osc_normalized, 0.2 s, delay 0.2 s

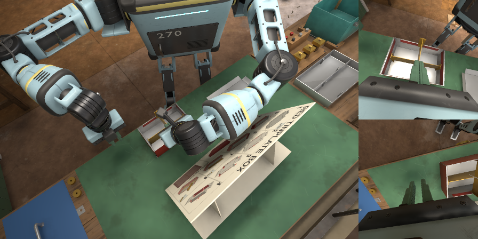R 472 -272 100, 0 -1 -100, -53 85 0, 16. L 437 -90 91, -59 -36 -72, -53 85 1, 0. Base. Camera 787 -18 725, -51 -4 -86, 8 99 -10

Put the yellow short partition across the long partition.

[0.000, 0.000, 0.000, 0.000, 0.000, 0.000, 0.71, 0.000, 0.000, -0.034, 0.000, 0.000, 0.000, 1.00, 0.000, 0.000, 0.000]
